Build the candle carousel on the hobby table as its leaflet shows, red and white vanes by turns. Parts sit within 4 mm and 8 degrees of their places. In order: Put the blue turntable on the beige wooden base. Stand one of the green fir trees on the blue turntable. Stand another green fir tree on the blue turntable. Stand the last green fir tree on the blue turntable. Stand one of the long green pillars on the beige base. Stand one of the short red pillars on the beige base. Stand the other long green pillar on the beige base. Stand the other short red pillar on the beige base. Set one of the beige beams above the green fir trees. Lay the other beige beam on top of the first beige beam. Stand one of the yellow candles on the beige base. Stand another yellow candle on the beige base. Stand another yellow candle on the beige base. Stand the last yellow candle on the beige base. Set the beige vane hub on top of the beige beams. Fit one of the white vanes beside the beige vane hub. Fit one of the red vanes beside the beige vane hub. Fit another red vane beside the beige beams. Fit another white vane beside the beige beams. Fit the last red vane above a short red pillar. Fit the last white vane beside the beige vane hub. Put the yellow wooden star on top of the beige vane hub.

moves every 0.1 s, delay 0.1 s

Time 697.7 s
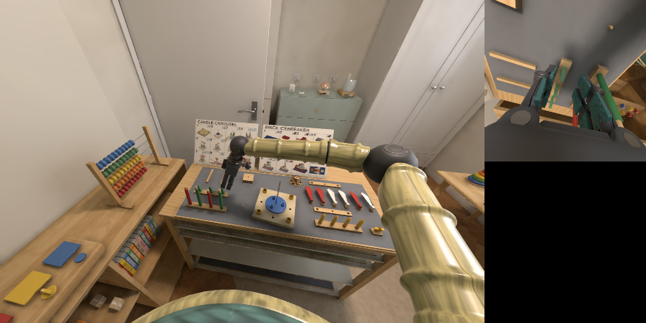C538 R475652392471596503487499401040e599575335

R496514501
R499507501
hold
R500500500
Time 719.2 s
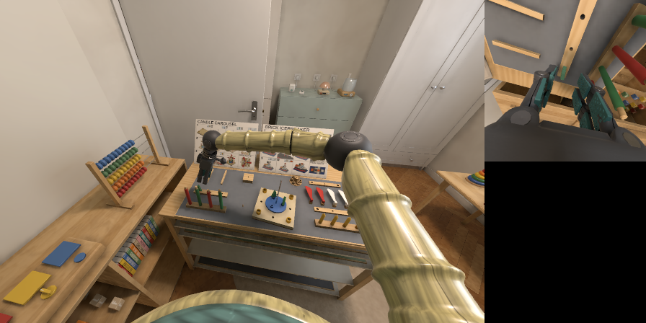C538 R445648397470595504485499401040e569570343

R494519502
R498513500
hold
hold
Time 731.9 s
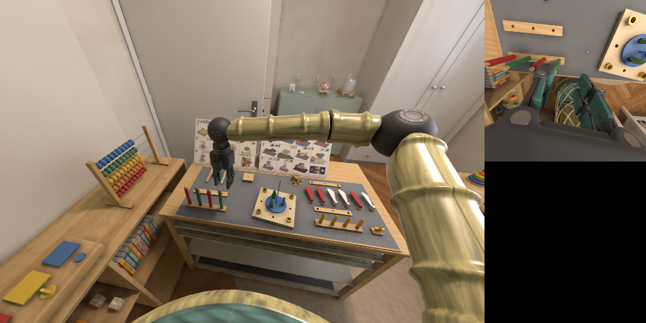C538 R475626368500600498595500470042e592551334

R487516502502490500500
R495511501
R499505500
R500501499500500500500
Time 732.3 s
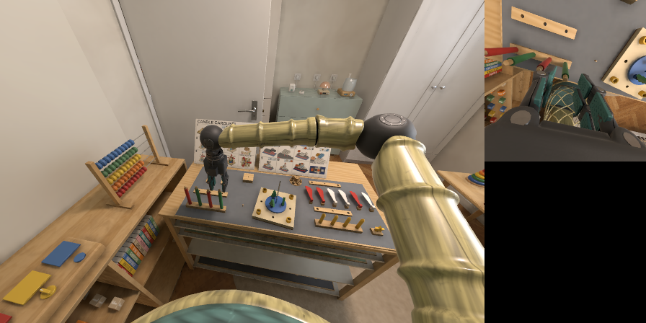C538 R470632369500600500599500484042e585554337

R500500500
hold
R500502500500500501487
R500508500
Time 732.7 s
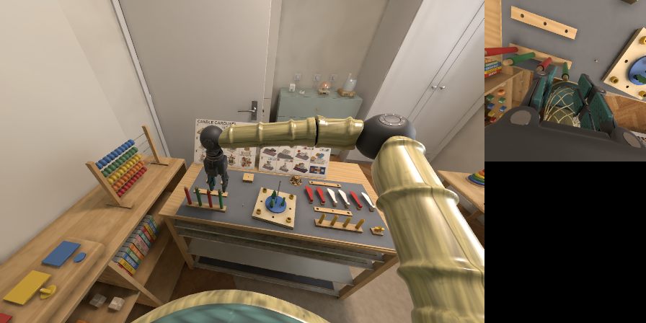C538 R470632369500600500599500484042e585554337

R500514500
R500519500
R500520500e500514503
R500518500
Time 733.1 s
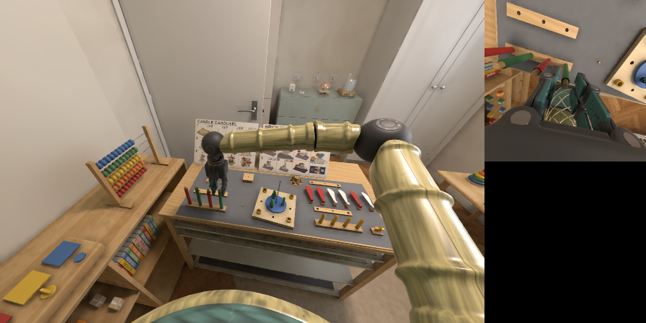C538 R470639369500600500599500484029e585558338

R500515500
R499509500
R500505500
hold
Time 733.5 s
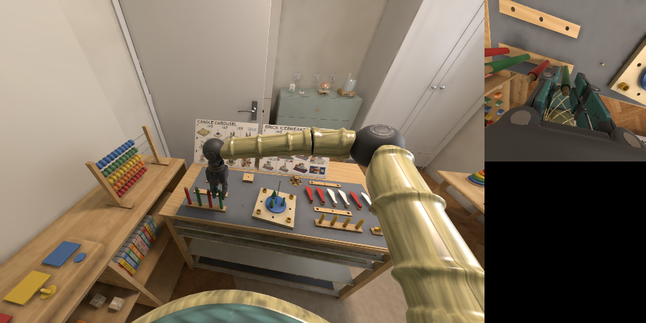C538 R470644369499600500599500484029e585562339

R500501500
R500500500500500500478
hold
hold
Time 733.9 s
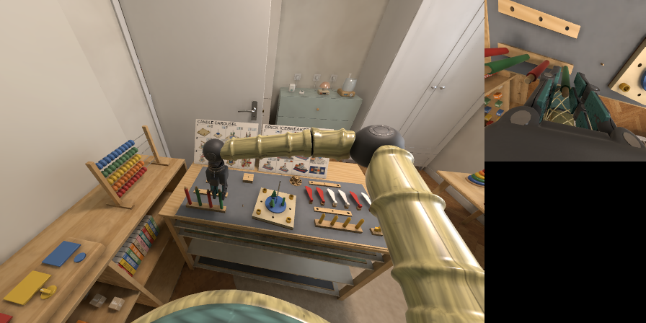C538 R470645369499600500599501484019e585563339

hold
R499498500
R499492500500500500496
R501484500
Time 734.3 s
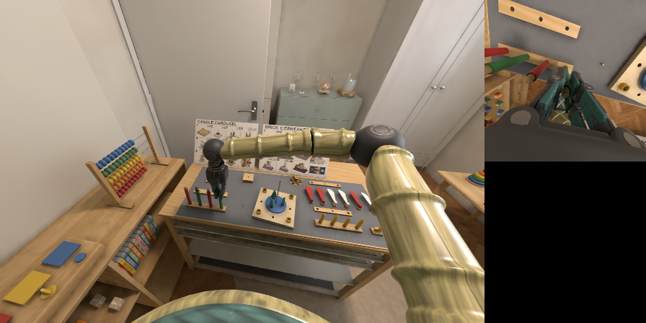C538 R470644369500600500599500484011e585562339

R505474499
R512466497
R524465494
R536469491
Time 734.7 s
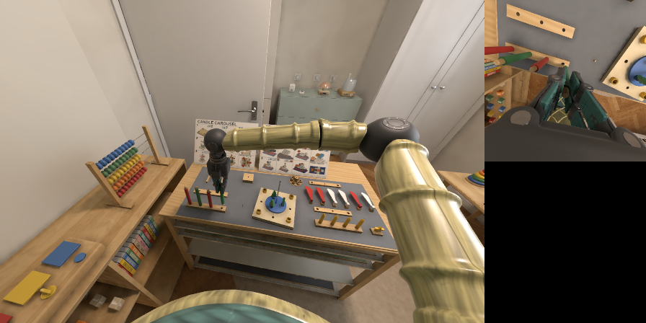C538 R474632368499600500599501484011e588556337

R544475490
R548480490
R550485489e546495476
R551488488e546498474
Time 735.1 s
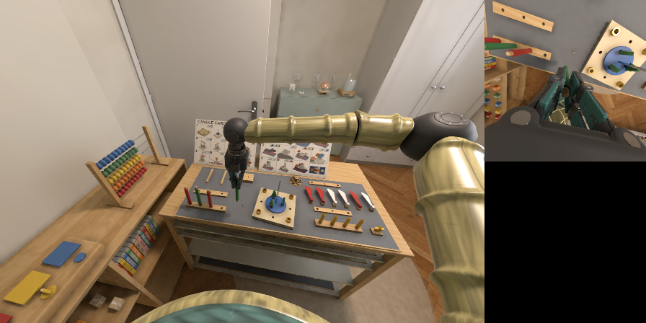C538 R493622364499600501599501484011e605550328

R552489489e544497472
R552489491e544498470
R552490493e540500470
R553490496499500499500e539499468
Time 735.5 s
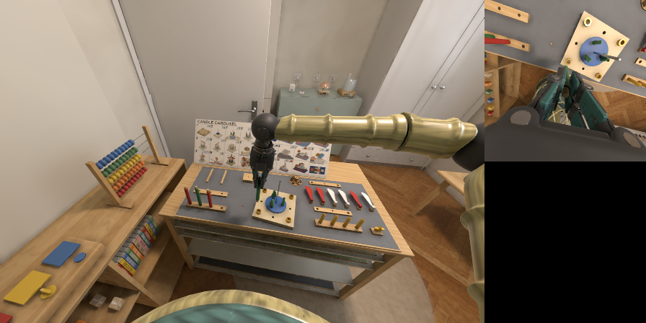C538 R516617360499600500599501484011e625549316

R553490500e536501468
R551490504e532503470
R548493510
R544498515
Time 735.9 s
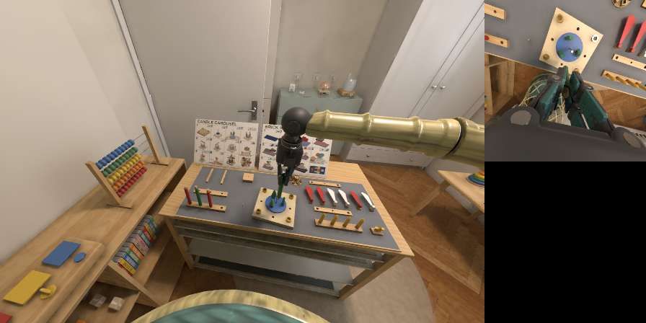C538 R538613361499600500599501484011e641549302

R537509515
R528522512
R517534508
R509539504
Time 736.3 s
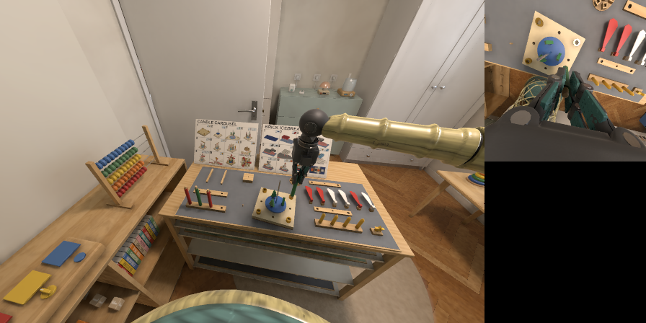C538 R553619367499600499599500484011e649553295

R503536501e502518503
R500529500e501515503
R499520500e500511503
R499513500e500508502
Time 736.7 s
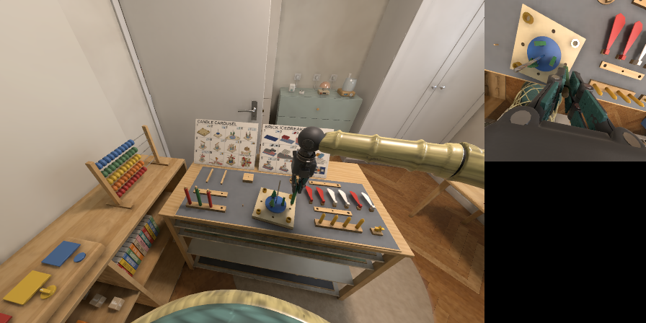C538 R554633367500600499599500484011e650560296

hold
hold
R500499500
hold
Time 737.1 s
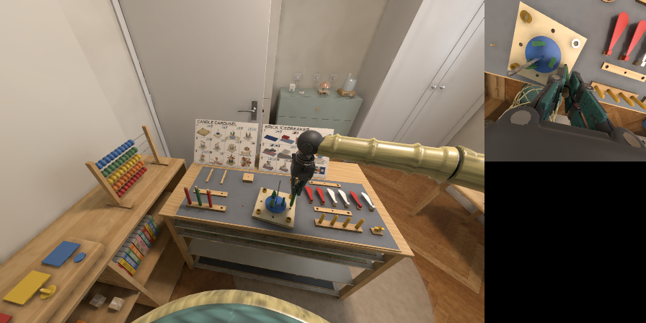C538 R554635367500600500599500484011e651562296

R500501500
R500503500
R500506500
R499508500
R499509500
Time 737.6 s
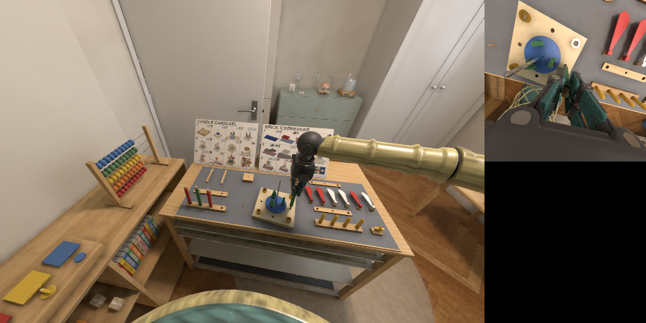C538 R554637367500600499599500484011e651563296

R500509500
R500508500
R500506500
R499506500
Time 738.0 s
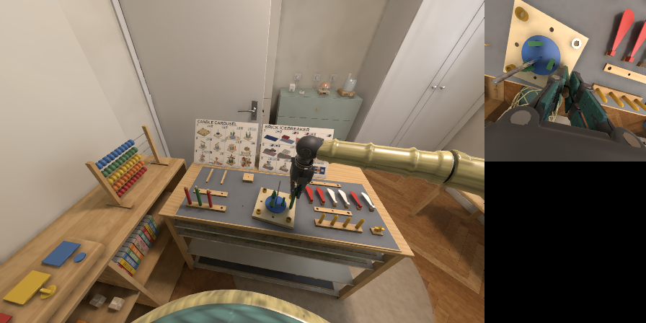C538 R554641367500600499599500484011e651565297

R499506500
R500505500
R500503500
hold
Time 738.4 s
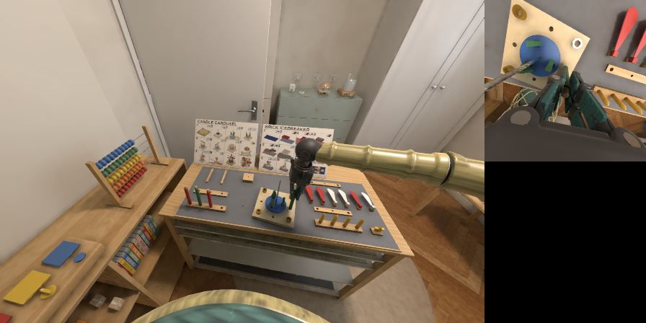C538 R554643367500600499599500484011e650566297

hold
R500501500500500500514
hold
hold
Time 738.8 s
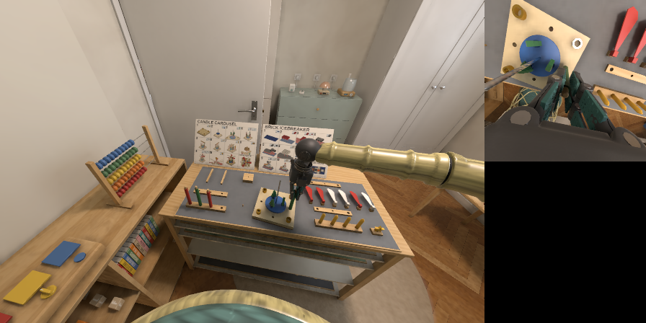C538 R554643367500600500599500484011e650566297

hold
R499497500
R500489500
R500478500
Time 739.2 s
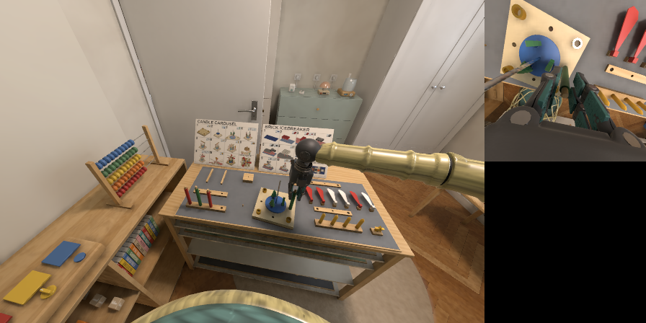C538 R554643367500600500599500484025e651566297

R499464500e498484498
R496455501e496480499
R489454504e490478505
R480462508499500500518e484482513
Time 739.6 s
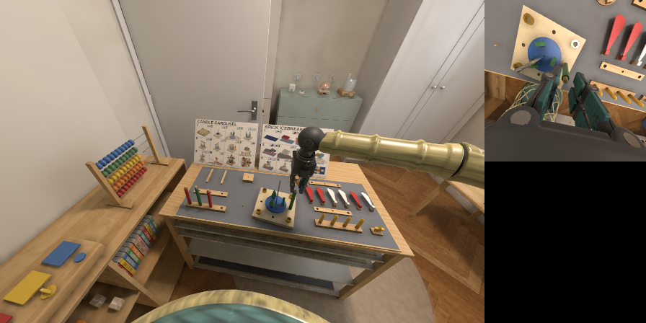C538 R554629368500600500599500484025e650559296

R468475514e476487523
R459489517e469492530
R454498516e464494533
R451504514e463499533
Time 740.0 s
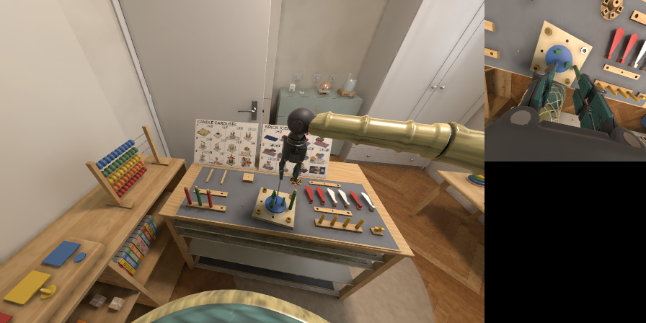C538 R541618373500600499599500484043e640553305

R448506509501500500500e463500531
R446507505e462500529
R446507502e461500527
R446507499e461501525
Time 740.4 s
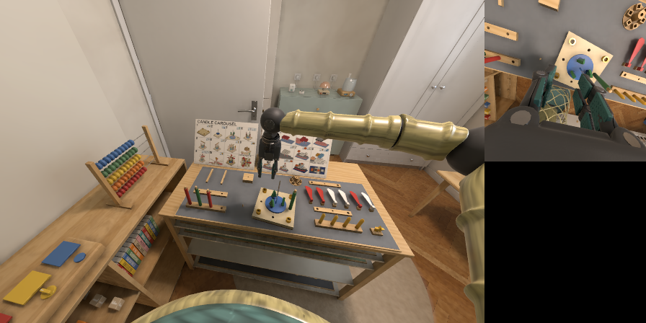C538 R519620377500600499599500484043e624552318

R447506497e461501523
R447506495e461501521
R447507494e459501520
R447507494e459502518
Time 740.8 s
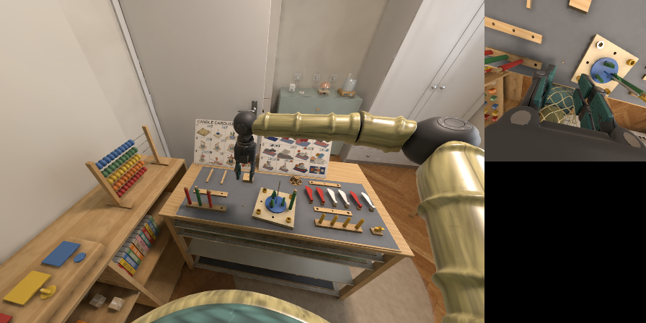C538 R496623376500600499599500484043e606552329

R447507494e457503517
R449509494
R452510494
R458512495
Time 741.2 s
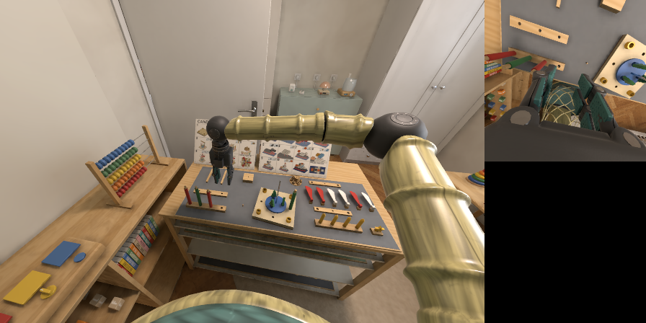C538 R473626373500600499599500484043e587553336

R467513496
R476514497
R487513498
R495511499
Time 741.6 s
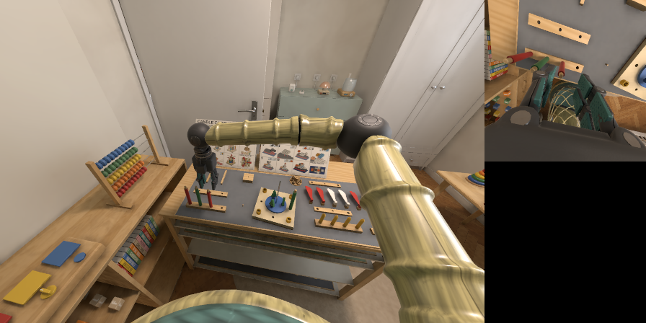C538 R458632371500600499599500484043e573556340

hold
R500501500
R500500500501500500500
hold
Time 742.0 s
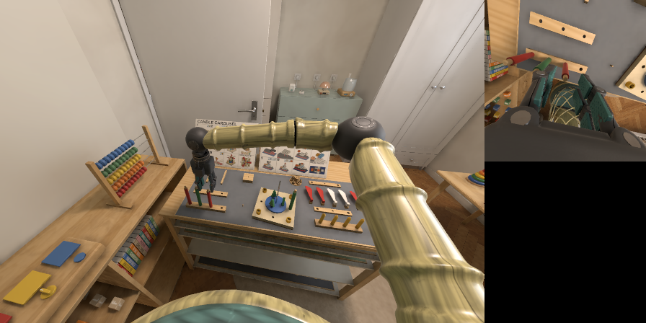C538 R457635371500600500599500484043e572558340

hold
R500506500500500500486
R500514500
R500519500
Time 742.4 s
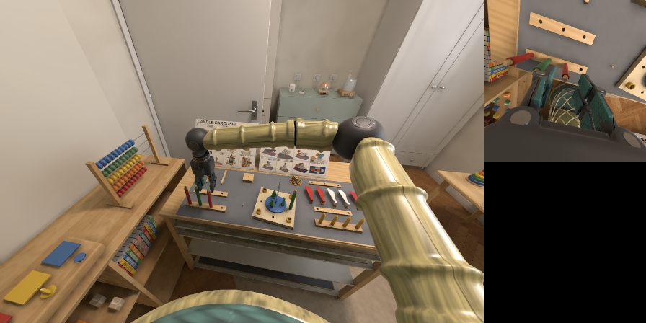C538 R457636371500600500599500484042e572558341

R501520500
R500518500
R500514500
R500510500
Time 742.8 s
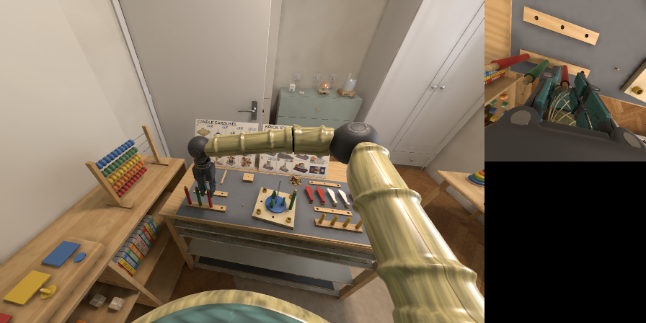C538 R457644371500600500599500484029e571562341

R500506500
hold
hold
R500500499500500500478
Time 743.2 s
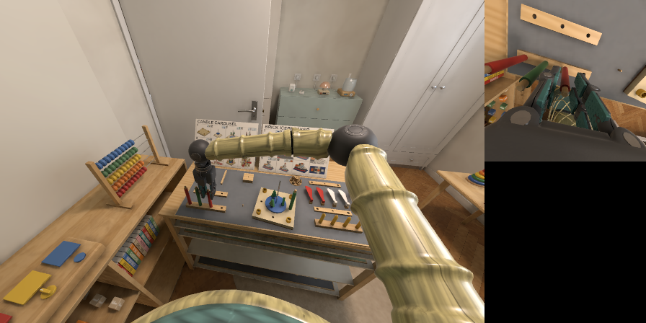C538 R457647371500600500599500484029e571564342

hold
hold
hold
R500499500
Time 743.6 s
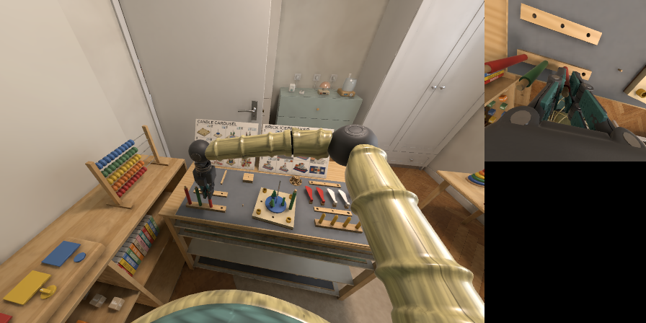C538 R457647371500600500599500484011e571564342

R500492500500500500496
R500484501
R504475503
R511469507
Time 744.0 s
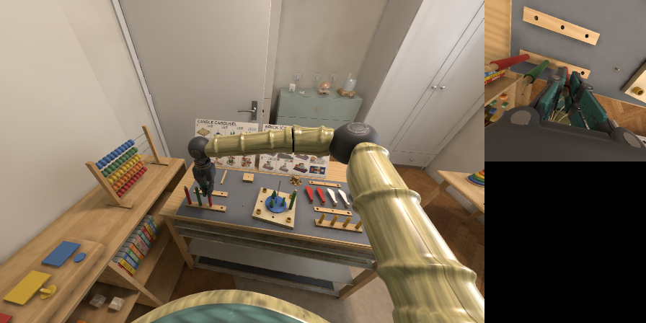C538 R457642371500600500599500484011e572562341

R523471516
R535480523
R544489526
R548494524e536503491
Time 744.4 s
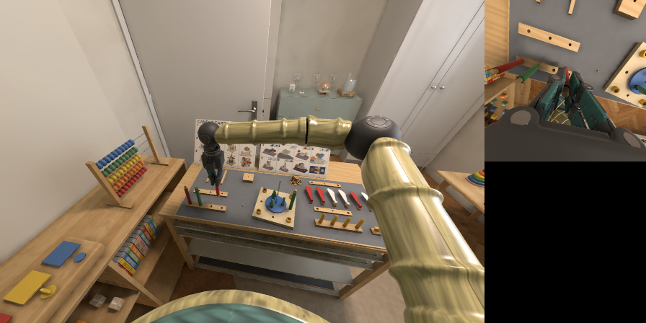C538 R469632379500600500599500484011e579556339

R552496519
R554496514
R555496509
R555496506
